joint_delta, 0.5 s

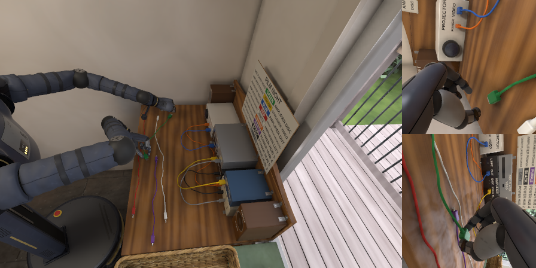R joints 86 3 -115 93 49 -105 86, 509 -59 57, -2 -63 -78, 100 -6 2, 7, tips 14 30 124, 16 60 125, 7 45 63, -10 42 56, -22 41 51. L joints 73 27 -89 65 33 -40 9, 762 190 56, 45 45 -78, -73 68 -2, 16, tips 15 -25 124, 15 -68 125, 7 -44 74, -10 -40 66, -21 -39 60. Torso joints 677. Base. Camera 380 -661 870, 41 54 -74, 85 -52 9

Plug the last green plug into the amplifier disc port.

R500500500500500500500493t502514496i502488496m500500500r500499500l501499500 L483517464478586635367500t500500500i500500500m500500500r500500500l500500500 B500500500
